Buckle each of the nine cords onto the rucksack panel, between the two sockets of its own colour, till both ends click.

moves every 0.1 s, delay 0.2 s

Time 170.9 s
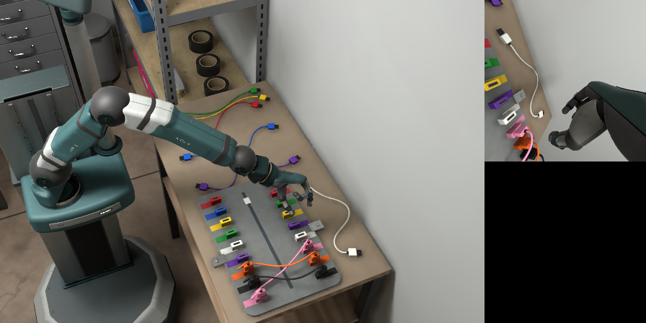C550 R537819475534583455588490547025t516519624i515574625m507544574e418736489

R499509523516509498500
R501508518516509497500
R501507515516510497500
R501507514516510498500
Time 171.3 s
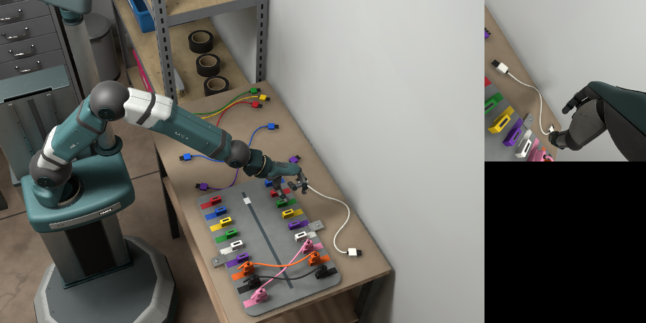C550 R535823487533590471591477533025t516519624i515574625m507544574e417735492

R501507515516509498500
R502507514516509497500
R501507513516509498500
R501508513516509498500
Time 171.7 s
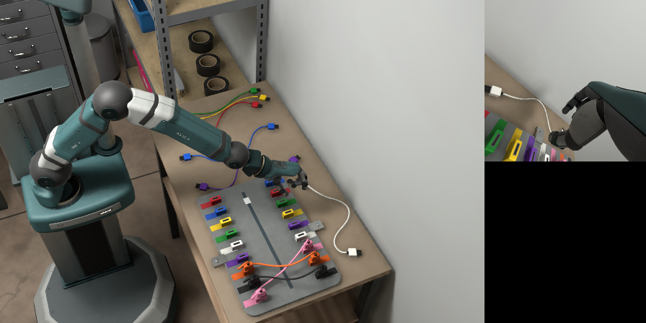C550 R536826494533594488594468513025t516519624i515574625m507544574e418736494

R501508514517509498500
R501508514517509498500
R501507513516508498500
R501508513516508498500
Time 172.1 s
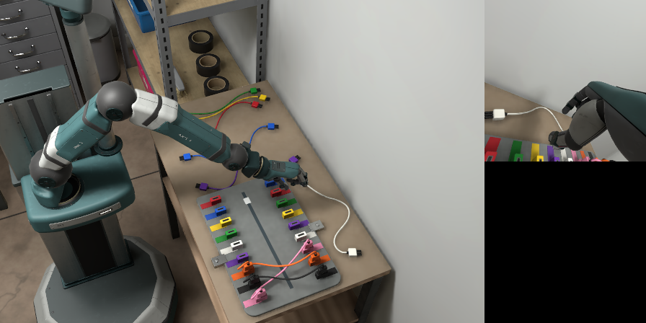C550 R536829501536593507593465492025t516519624i515574625m507544574e420737495

R501509513517508498500
R501508514517508498500
R501508514517508499500
R500509514517508499500
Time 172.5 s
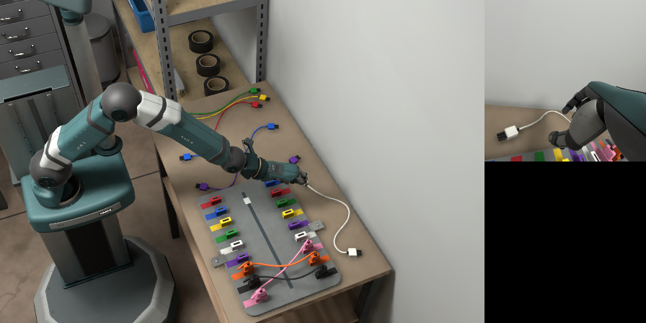C550 R537833507541588525590467471025t516519624i515574625m507544574e422740496

R500509514517507499500
R501508513517507499500
R501509513517507499500
R500510514517507499500
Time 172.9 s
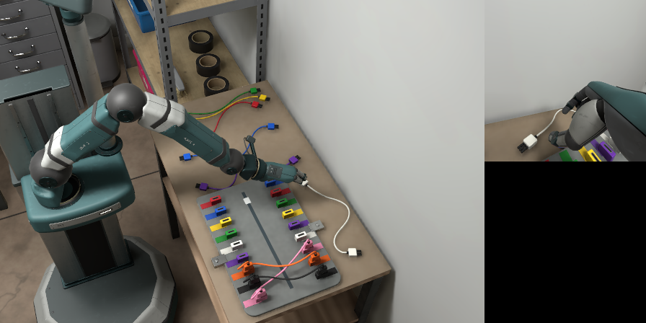C550 R538836514546579542585475454025t516519624i515574625m507544574e425742498

R500509514518507499500
R501509514517506499500
R501508513515505500500
R500507511513505500500
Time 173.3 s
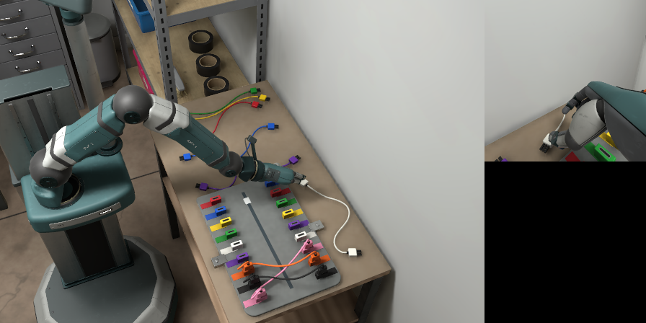C550 R538839520552565556579488440025t516519624i515574625m507544574e428746500

R500505508510504500500
R500504505507502500500
hold
hold
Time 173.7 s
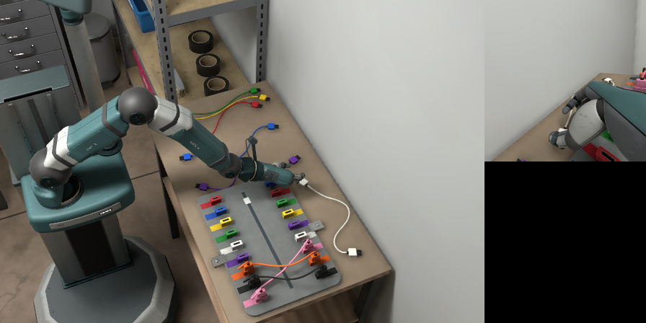C550 R539842525556554563575499434025t516519624i515574625m507544574e430749502

R500499500500500500500
hold
B496500500
R499500499 B485500500
B470500500
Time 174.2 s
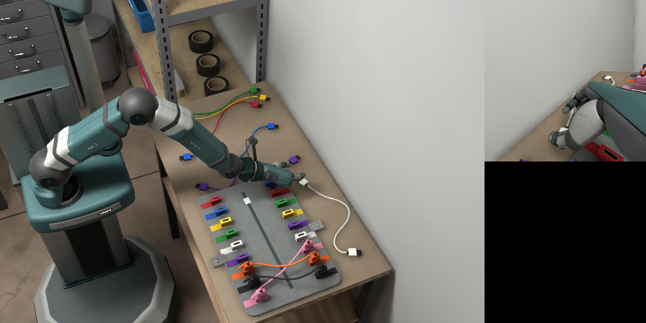C550 R539842525556553563575500434025t516519624i515574625m507544574e430749503

R499499502 B461500500
B462500500
B475500499
hold
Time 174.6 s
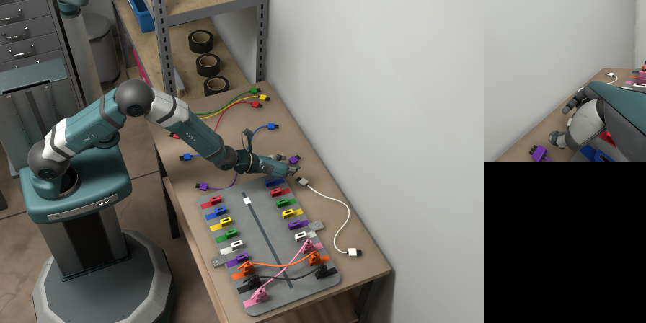C550 R535842535556553563575500434025t516519624i515574625m507544574e426749513

hold
hold
hold
hold
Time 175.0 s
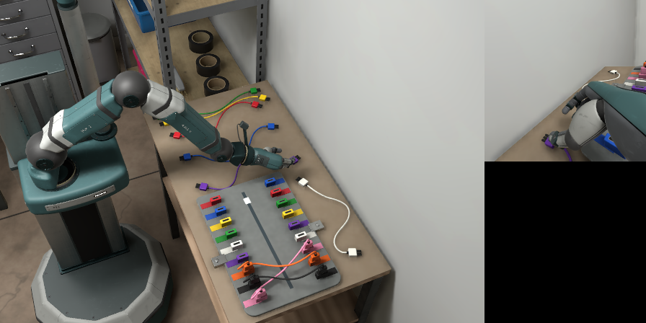C550 R532842540556553563575500434025t516519624i515574625m507544574e424749519

hold
hold
hold
R502509503
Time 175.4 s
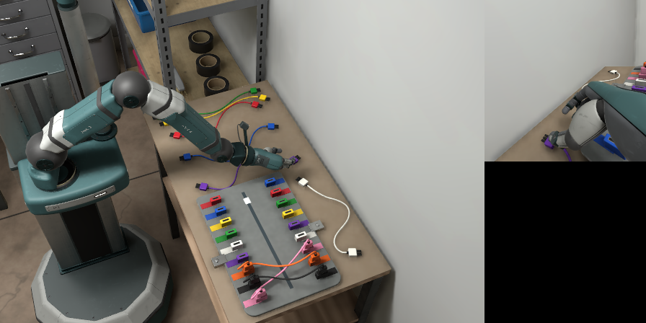C550 R532842541556553563575500434025t516519624i515574625m507544574e424749518

R505519506499499500500
R507525509499498501500
R507524509
R507521509500498500500
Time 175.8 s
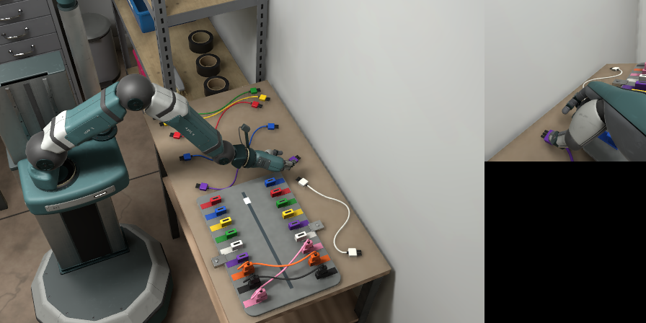C550 R534847542555554564576500434025t516519624i515574625m507544574e426752519

R507518510
R508513510499498500500
R508509509
R506507507500499500500
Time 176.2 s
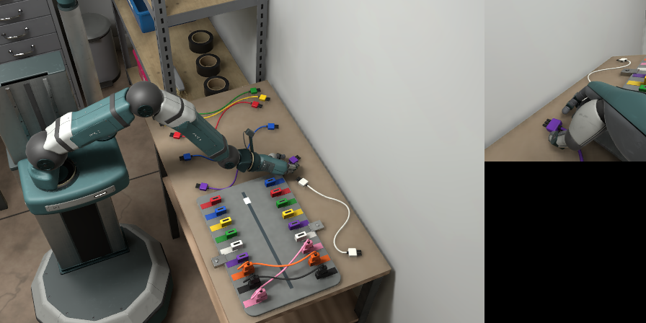C550 R537857547553555565577500436025t516519624i515574625m507544574e431761521

R504505506
R502502504
R501500501t499501500
Rt499505500i500496500
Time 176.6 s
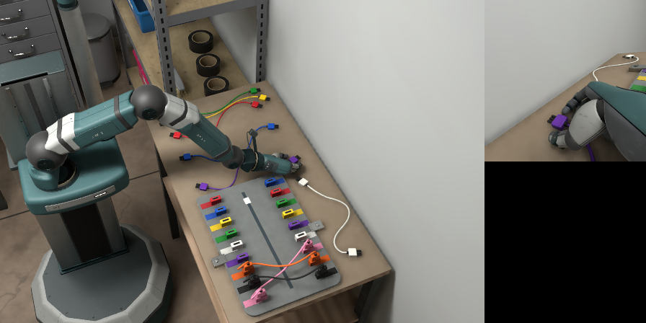C550 R540859550552555565578500437025t516519624i515574625m507544574e433765523

Rt500511499i501490499m500500497
Rt501521495i502480495
Rt502531489i504470489m500500497
Rt502526491i503476491m500500497
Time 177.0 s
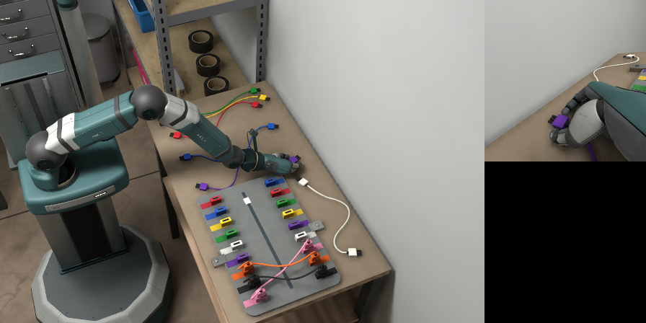C550 R540859550552555565578500437016t516525624i516568625m507544572e433765523

Rt501517495i503483495m500500497
Rt500509498i502490498m500500497
Rm500500497
Ri501489497m500500497
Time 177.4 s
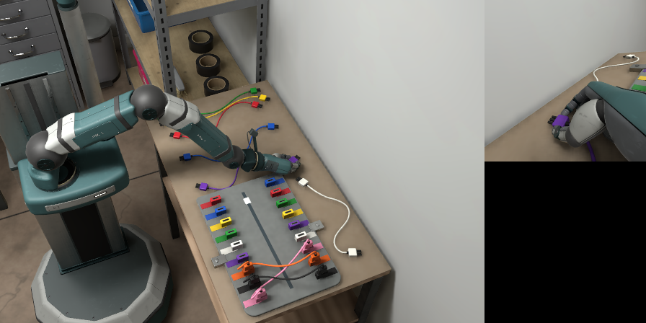C550 R540859550552555565578500437010t516529623i516565624m507544568e433765523

Rt501512497i502486496m500500497
R499498500
R497489499m500501498
R494478498
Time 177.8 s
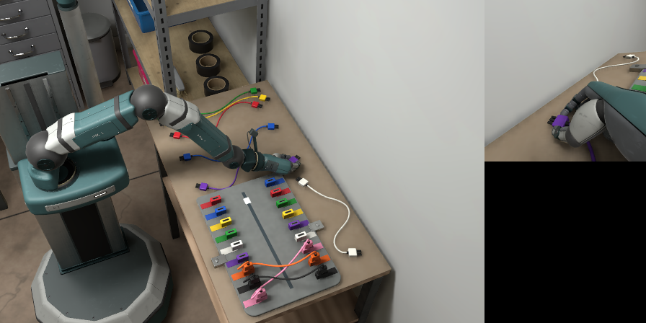C550 R540859550552555565578500437011t516529623i516565625m507544565e433765523

R491465496499500501500
R488455495
R484449494499500501500t501514497i501486496m500500499
R482448493499500501500t502518495i502483494
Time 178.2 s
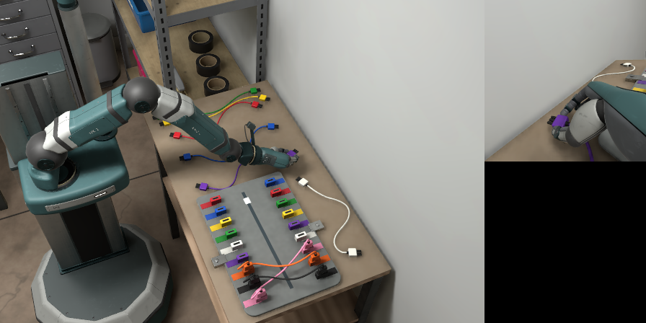C550 R537848549552556565578500437012t515529623i516565625m507545563e429758522

R479448492499500501500t502521494i502479493
R477449491499500501500t503524492i504476491
R474451490498500501500t503527490i504473489
R473452490498500501500t504529488i505471487
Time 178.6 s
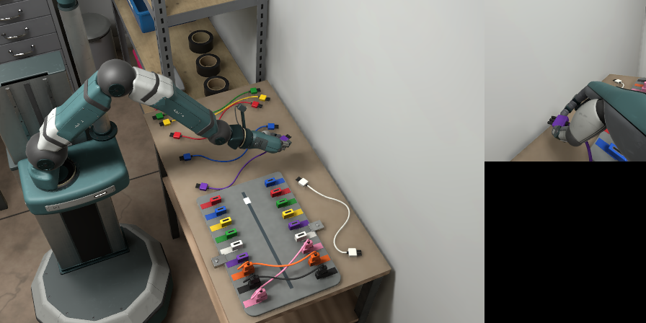C550 R528825545552557564578500437011t515529624i515565625m507545562e416740519

R472452490499501502500i500471486
R471452489499501502500t509528488i496471486
R471453489
R471453489498501501500i505471487
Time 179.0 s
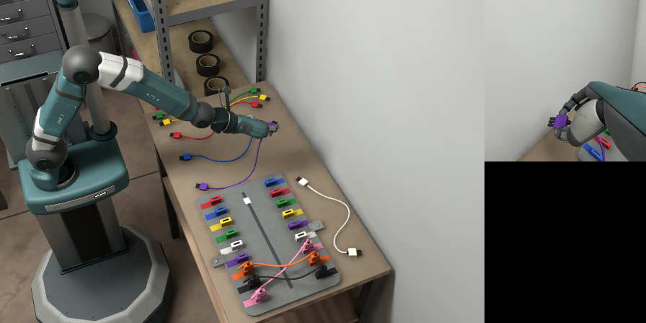C550 R517805540551559562577500436010t512530623i517564625m507545562e397726516

R472452489
R472452489499501502500
R471453488498501502500
R472453488498501502500
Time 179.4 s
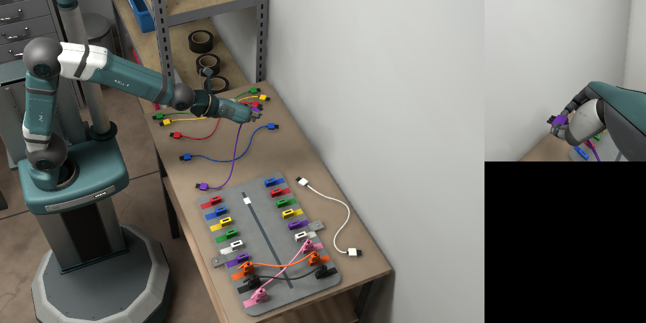C550 R504784535552561560576500435010t519529624i515564625m507545562e377718513

R474451488t501530488
R480452487499502501500
R502461486499502501500
R526470485499503501500t501527489i505474489
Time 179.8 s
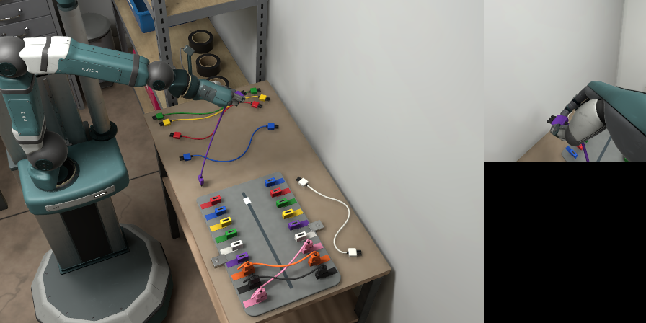C550 R492764530551563558575500434010t519529624i515564625m507545562e358715511

R543479485500503501500t499520493i503481493
R548483486500503500500t499514496i503486496m500501499
R544485488500502499500t499517494i503483494
R538488489500502499500t501521493i504479492
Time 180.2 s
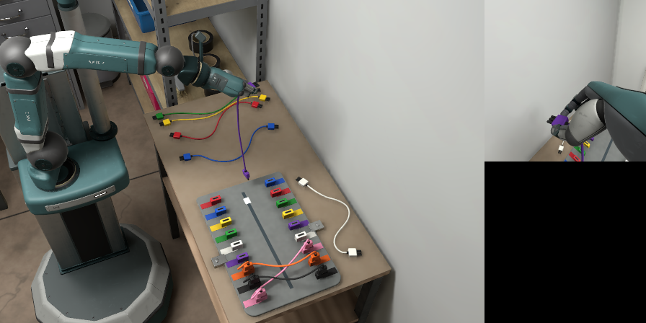C550 R504751523553565555572501430011t517529624i515564625m507545562e363716511

R529490491t502524492i504476491m500499501
R519493494500501499500t502526490i504473488
R509496497t503530488i504470486
R503499498t503526490i500472488
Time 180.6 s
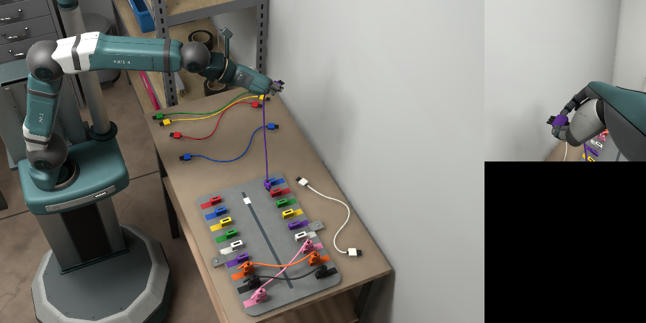C550 R519746520554565554570500429010t516530624i518565625m507545562e379718511

R500499499t507519494i496480492m500501499
Rt509511497i497487496
Rt509512497
Ri499487496
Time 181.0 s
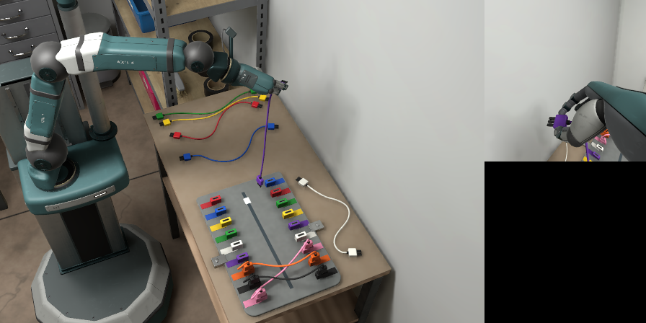C550 R521746519555564553570500428010t512530623i519564625m507545562e382719510

Rt501513496i501487496m500500501
B507500500
B521500500
B534500500
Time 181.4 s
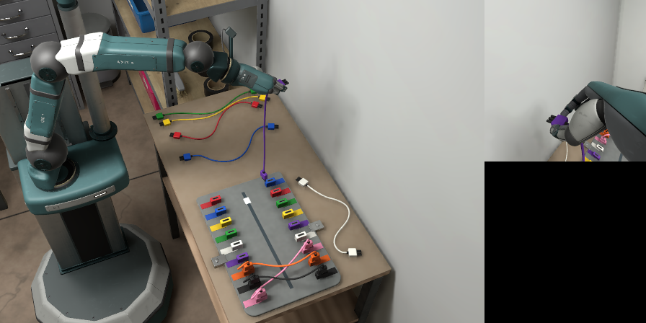C550 R521746519555564553570500428012t519529624i515565625m507546562e381719510

B537500500
B528500500
R499499503500500500500
Rt499513497i502487496
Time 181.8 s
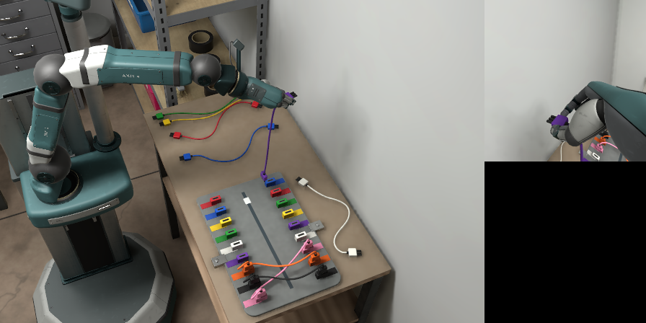C550 R526746505555564554570500428012t518529624i515565625m507546562e386719499

hold
hold
hold
hold
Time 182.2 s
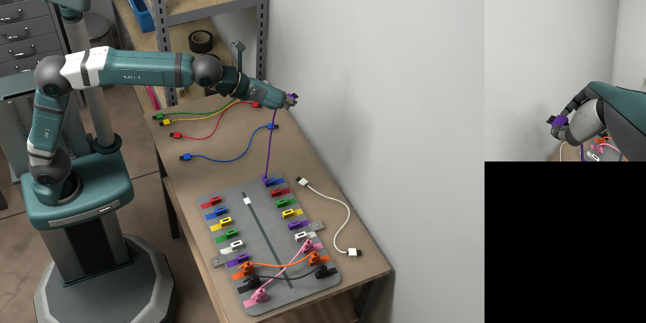C550 R526746505555564553570500428012t517529624i515564625m507546562e387719497

hold
hold
R500502500
R499515500
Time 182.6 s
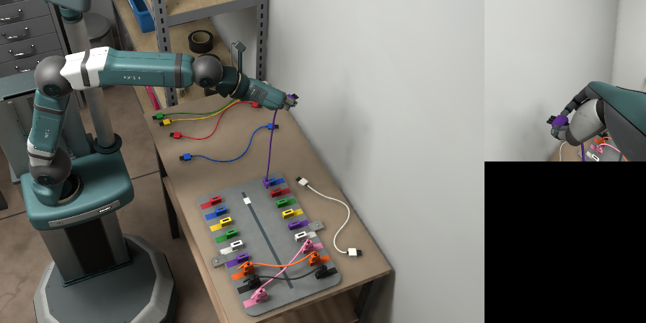C550 R526746505555564553570500428012t517529624i515565625m507546562e387719497

R499530500
R500536500
R499536500
R499532500
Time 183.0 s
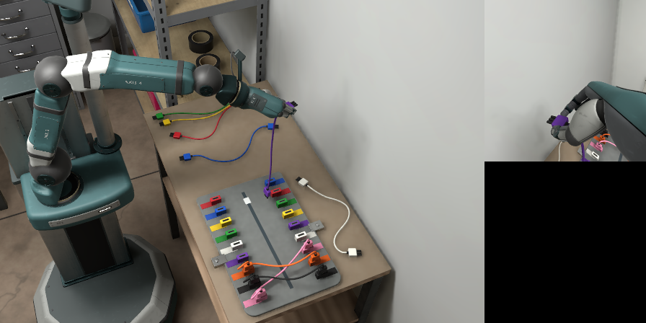C550 R526754505555564553570500428012t517529624i515565625m507546562e387719497

R497527499
R490518495t499513496
R479510491499501501500
R466507486499502502500
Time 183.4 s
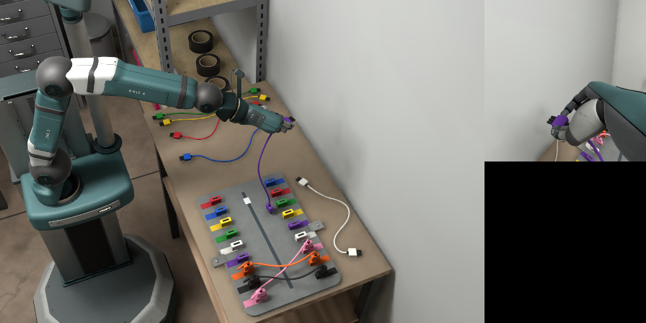C550 R525768505555564553570500428012t517529624i515565625m507546563e388719497

R458510483498502502500t501515496i503485495
R453511481498503502500
R450513479497503503500t502518495i503482494
R450515479495502505500t502521493i503479492
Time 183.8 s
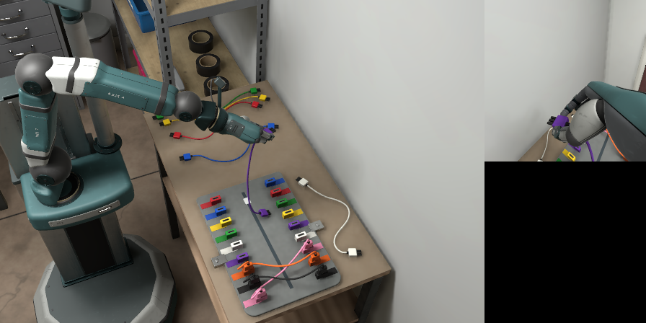C550 R510772499555566550568499426012t515529624i516564625m507546563e377717496

R453518480493500507500t503525491i503476490
R458522481490498510500t503528490i504473489
R463525481488495512500t504530488i506471487
R471526484487493512500
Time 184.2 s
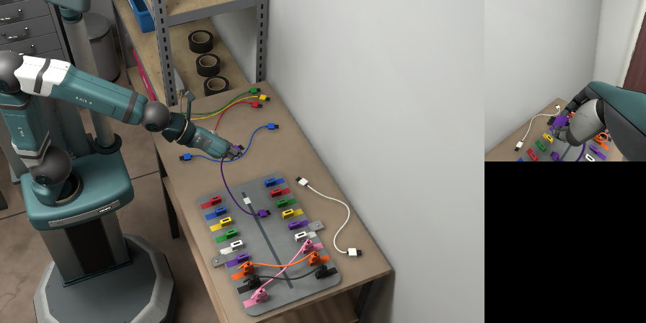C550 R489779490551574544566498425011t515529624i515564625m507546563e359715497

R478526488487491512500
R484526491488489511500
R488526494488488510500t505527490i505474489
R493525497488487508500t504520493i504480493m500500499
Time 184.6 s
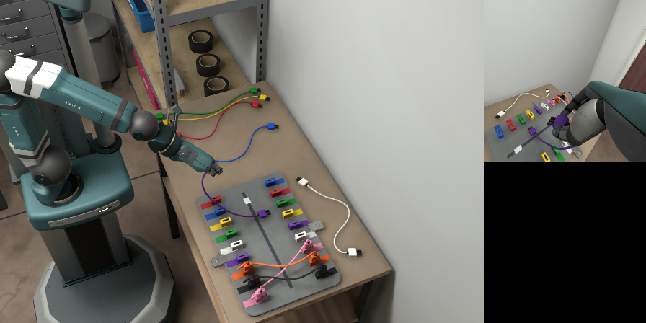C550 R476791484533588533575497434011t514529624i515564625m507546563e354716498

R496524499488486507500t503512496i502488496
R499524501489486506500
R501524502489485505500
R502525503489485505500m500499501
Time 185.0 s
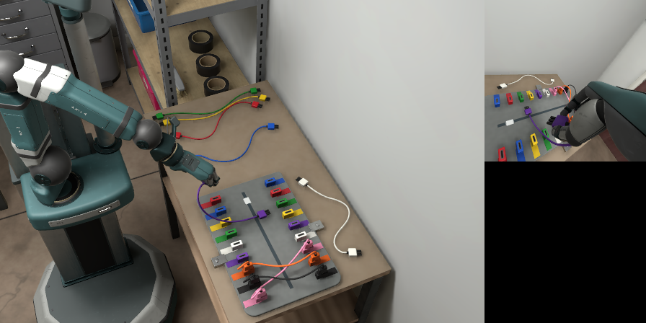C550 R473802482516596521587496451012t515529624i516564625m507546562e359715497

R502524504489485504500
R502523503489485504500
R503523502489485503500
R505522500489485503500
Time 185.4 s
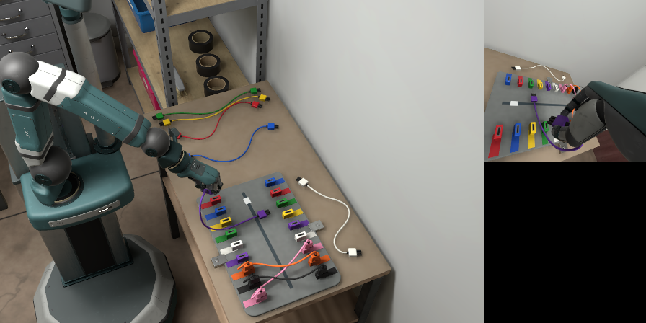C550 R473813483506600508596496473011t516529624i515565625m507545563e367715496

R507521497489485503500
R510519492488485502500
R512518487487485501500t501514496i503485495
R516515481487486500500t501518495i503482494
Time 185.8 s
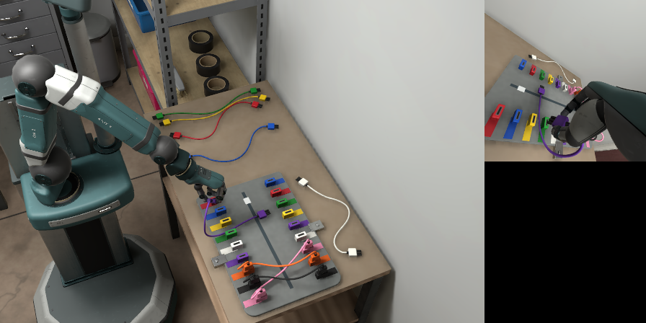C550 R476823482501600491600498496011t516529624i515565625m507545563e376716495

R519512477486487499500t501521493i503479492
R520511474486488499500t502524492i504476491
R521510473485488499500t503527490i505473489
R522511472485488499500t503530488i505471487
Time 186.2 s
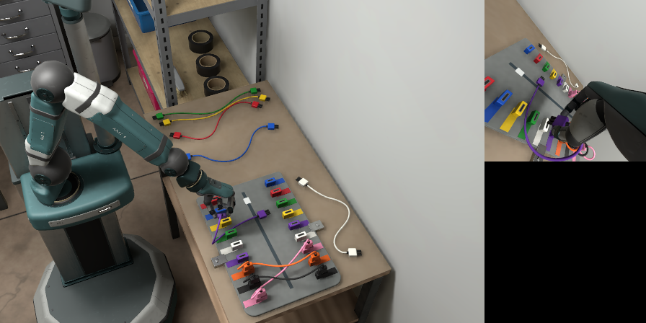C550 R483829472505596472599500517011t516529624i515564624m507545563e386719492

R521513473485488499500i504471487
R518518476487489499500
R514523480489492499500t504530488
R508524488494495500500
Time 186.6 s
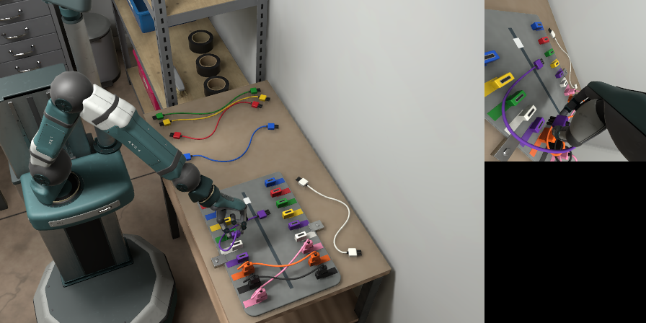C550 R493834460512588453594505534010t515529624i516564625m507545563e397723488

R502520496498498500500t504527490i505474489
R500511500t504524491i504477491
Rt503517495i503484495m500501499
Rt502513497i502488497
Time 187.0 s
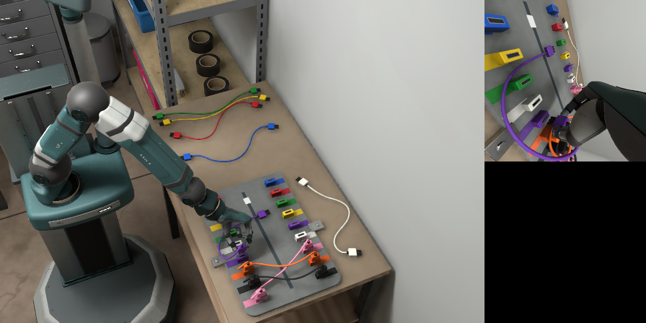C550 R496843456516584447592508539010t515529624i515564624m507545563e406729485

Ri502488496
Ri502487496
R499500500499499499500
R499501500
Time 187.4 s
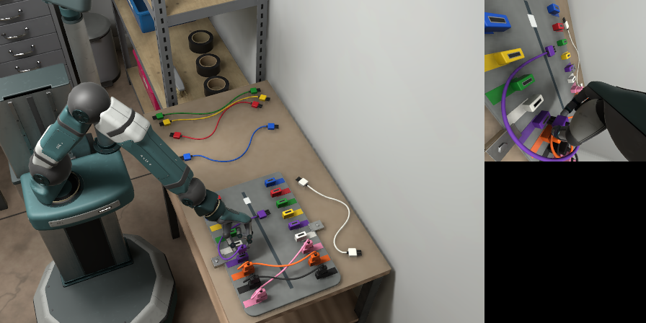C550 R496843456516584447592507539012t516529624i515564625m507546562e407729485

R499501500498499498500
R499502500498498498500
R499502500498498499500
R499501500498499499500
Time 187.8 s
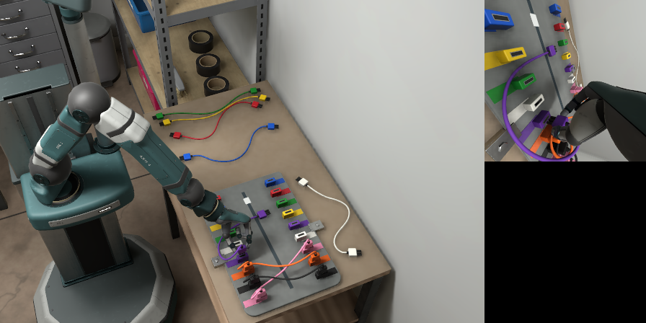C550 R496844456518582446591506540012t516528624i516564625m507546562e407729485

R499501500
R500502500
R500503500500500500500
R500503500
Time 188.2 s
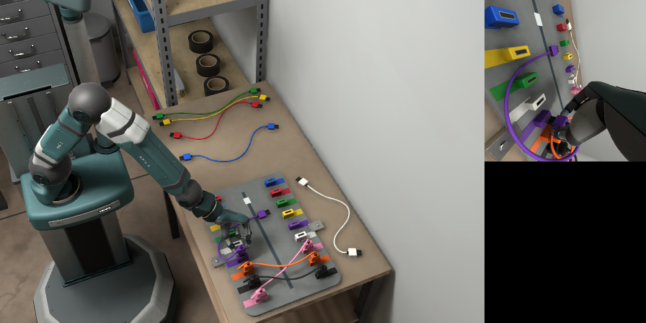C550 R496844456520581445591506542012t516528624i516564625m507546562e407729485

R500503500
R500504500
R500504500500500499500
R499503500
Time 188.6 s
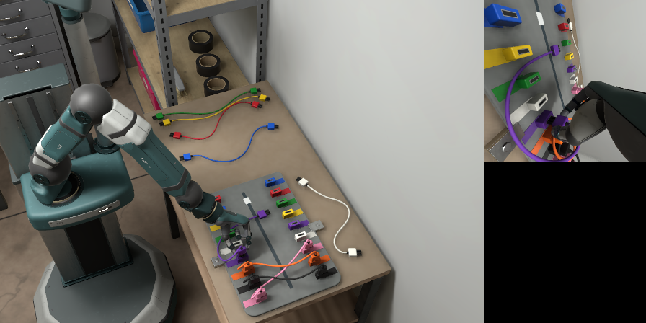C550 R496846456520581445591506542012t516528624i516564625m507546562e408730484

R499503500500500498500
R499504500
Rt501517495i502484495m500499501
R500503500t502520493i503481493
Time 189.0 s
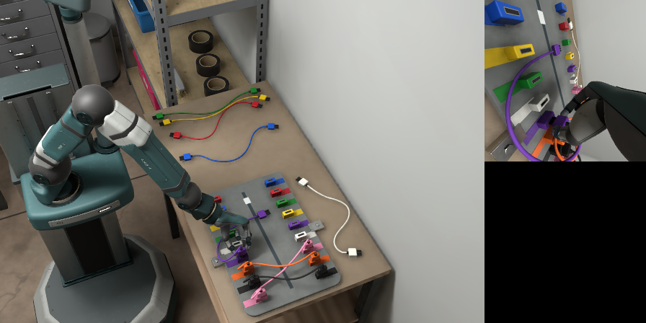C550 R496847456522580444591504542012t516528624i515564625m507546562e409730484

Rt502523492i504478492
Rt503526490i504475490
Rt504530488i506471487
R500504500
